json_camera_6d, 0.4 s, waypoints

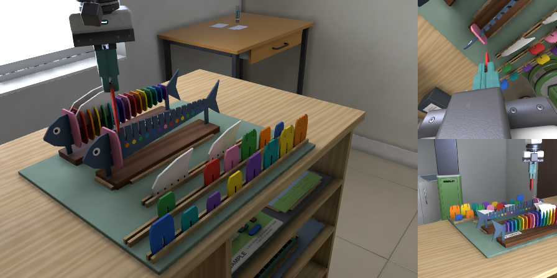R -170 -97 676, 2 88 47, 95 -17 27, 3. Camera 1259, -2 -88 -48
{"arm": {"position": [-0.170, -0.097, 0.676], "rotation": [-0.323, -0.442, 0.837, 0.946, -0.171, 0.275], "gripper": 0.003}}

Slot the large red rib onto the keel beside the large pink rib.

{"arm": {"position": [-0.192, -0.113, 0.717], "rotation": [-0.651, -0.346, 0.676, 0.759, -0.322, 0.566], "gripper": 0.000}}
